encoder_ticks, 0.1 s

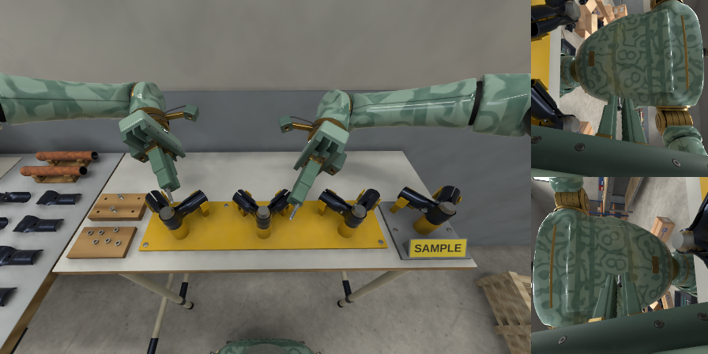R joints 108 27 -116 89 -37 107 -75, 358 -51 179, -86 47 -18, 30 19 -94, 9. L joints 113 37 -124 83 -55 131 -98, 388 166 179, -87 -45 -21, -34 22 91, 9. Torso joints 269. Base. Head 0 50. Camera 173 0 449, 64 0 -77, 0 -100 0
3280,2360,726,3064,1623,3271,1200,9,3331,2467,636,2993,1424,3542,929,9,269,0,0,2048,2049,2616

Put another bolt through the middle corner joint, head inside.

3265,2437,686,3145,1753,3163,1312,0,3298,2507,633,3034,1595,3419,1130,0,270,0,0,2048,2049,2616
